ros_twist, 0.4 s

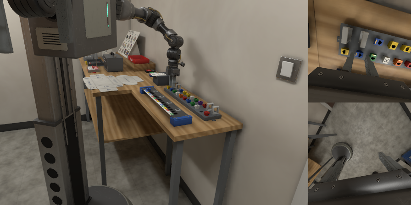R 329 -560 448, 0 0 -100, 0 -100 0, 110. L 361 551 61, 0 0 -100, 58 -82 0, 32. Base. Camera 558 -823 479, -21 91 -37, 97 24 3

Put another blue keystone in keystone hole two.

right_twist: {linear: {x: 0.000, y: 0.000, z: 0.000}, angular: {x: 0.00, y: 0.00, z: 0.00}}
right_gripper: {position: 0.110}
left_twist: {linear: {x: 0.001, y: 0.002, z: -0.009}, angular: {x: 0.00, y: 0.01, z: -0.01}}
left_gripper: {position: 0.032}
cmd_vel: {linear: {x: 0.000, y: 0.000}, angular: {z: 0.000}}
